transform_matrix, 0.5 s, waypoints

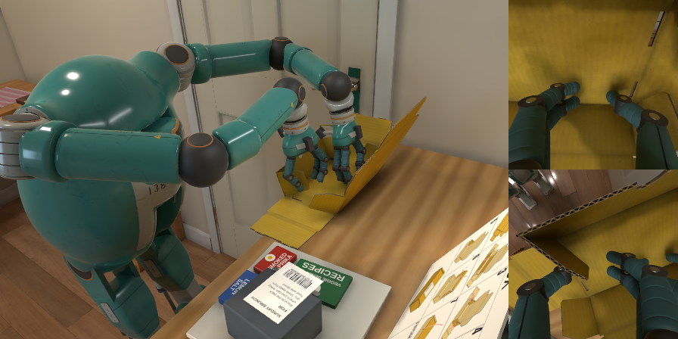R 421 187 924, 14 9 -99, 52 84 15, 37, tips 0 -28 146, 12 26 147, -12 27 147. L 510 282 902, 22 -6 -97, 25 97 0, 36, tips 0 27 146, 12 -26 146, -12 -26 147. Base. Camera 736 -666 1503, -41 76 -51, 90 43 -9
right matrix: -0.844 0.518 0.139 0.421 0.532 0.842 0.088 0.187 -0.071 0.148 -0.986 0.924; gripper: 0.037; thumb: 0.000 -0.028 0.146; index: 0.012 0.026 0.147; middle: -0.012 0.027 0.147
left matrix: -0.941 0.254 0.222 0.510 0.247 0.967 -0.060 0.282 -0.230 -0.002 -0.973 0.902; gripper: 0.036; thumb: 0.000 0.027 0.146; index: 0.012 -0.026 0.146; middle: -0.012 -0.026 0.147
base: 0.000 0.000 0.000

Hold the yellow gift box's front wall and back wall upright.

right matrix: -0.945 0.280 0.168 0.407 0.304 0.942 0.140 0.114 -0.119 0.183 -0.976 0.974; gripper: 0.036; thumb: 0.000 -0.027 0.145; index: 0.012 0.025 0.147; middle: -0.012 0.026 0.147
left matrix: -0.942 0.251 0.223 0.510 0.249 0.968 -0.039 0.283 -0.226 0.019 -0.974 0.886; gripper: 0.043; index: 0.012 -0.041 0.150
